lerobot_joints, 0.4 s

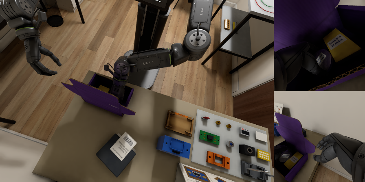R joints 76 48 -70 79 96 -48 24, 644 -177 206, -6 57 -82, 98 18 5, 26, tips 13 20 104, 18 58 105, 3 59 105, -10 59 102, -23 61 92. L joints 77 18 -102 79 41 -64 86, 608 38 15, 0 0 -100, -99 -11 0, 77, tips 12 6 104, 18 -84 105, 3 -83 105, -11 -81 102, -23 -78 90. Torso joints 716. Base. Camera 796 167 653, -40 -6 -92, -38 92 10
{"right_j1.pos": 75.7, "right_j2.pos": 47.9, "right_j3.pos": -70.0, "right_j4.pos": 79.4, "right_j5.pos": 96.5, "right_j6.pos": -48.5, "right_j7.pos": 23.8, "right_grip.pos": 32, "right_thumb_x.pos": 12.6, "right_thumb_y.pos": 20.3, "right_thumb_z.pos": 104.5, "right_index_x.pos": 17.8, "right_index_y.pos": 58.3, "right_index_z.pos": 105.0, "right_middle_x.pos": 3.3, "right_middle_y.pos": 58.7, "right_middle_z.pos": 104.8, "right_ring_x.pos": -10.2, "right_ring_y.pos": 59.1, "right_ring_z.pos": 102.0, "right_little_x.pos": -23.3, "right_little_y.pos": 60.9, "right_little_z.pos": 92.0, "left_j1.pos": 77.4, "left_j2.pos": 17.9, "left_j3.pos": -102.0, "left_j4.pos": 79.5, "left_j5.pos": 41.4, "left_j6.pos": -64.5, "left_j7.pos": 85.5, "left_grip.pos": 96, "left_thumb_x.pos": 12.4, "left_thumb_y.pos": 6.1, "left_thumb_z.pos": 104.1, "left_index_x.pos": 17.7, "left_index_y.pos": -84.3, "left_index_z.pos": 105.0, "left_middle_x.pos": 3.3, "left_middle_y.pos": -83.4, "left_middle_z.pos": 104.9, "left_ring_x.pos": -10.6, "left_ring_y.pos": -80.9, "left_ring_z.pos": 102.2, "left_little_x.pos": -23.3, "left_little_y.pos": -78.4, "left_little_z.pos": 90.5, "t1.pos": 716.2, "forward.pos": 0.0, "left.pos": 0.0, "turn_left.pos": 0.0}

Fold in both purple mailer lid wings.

{"right_j1.pos": 77.2, "right_j2.pos": 41.8, "right_j3.pos": -72.1, "right_j4.pos": 73.2, "right_j5.pos": 90.1, "right_j6.pos": -45.9, "right_j7.pos": 37.0, "right_grip.pos": 32, "right_thumb_x.pos": 12.7, "right_thumb_y.pos": 20.4, "right_thumb_z.pos": 104.5, "right_index_x.pos": 17.8, "right_index_y.pos": 58.1, "right_index_z.pos": 105.5, "right_middle_x.pos": 3.3, "right_middle_y.pos": 58.6, "right_middle_z.pos": 104.6, "right_ring_x.pos": -10.3, "right_ring_y.pos": 59.1, "right_ring_z.pos": 102.0, "right_little_x.pos": -23.6, "right_little_y.pos": 61.2, "right_little_z.pos": 91.9, "left_j1.pos": 77.4, "left_j2.pos": 17.9, "left_j3.pos": -102.0, "left_j4.pos": 79.5, "left_j5.pos": 41.6, "left_j6.pos": -64.5, "left_j7.pos": 85.4, "left_grip.pos": 100, "left_thumb_x.pos": 12.4, "left_thumb_y.pos": 10.4, "left_thumb_z.pos": 103.2, "left_index_x.pos": 17.8, "left_index_y.pos": -88.7, "left_index_z.pos": 104.4, "left_middle_x.pos": 3.3, "left_middle_y.pos": -91.8, "left_middle_z.pos": 104.9, "left_ring_x.pos": -10.5, "left_ring_y.pos": -87.9, "left_ring_z.pos": 102.2, "left_little_x.pos": -23.4, "left_little_y.pos": -86.2, "left_little_z.pos": 86.8, "t1.pos": 716.1, "forward.pos": 0.1, "left.pos": 0.1, "turn_left.pos": 0.0}
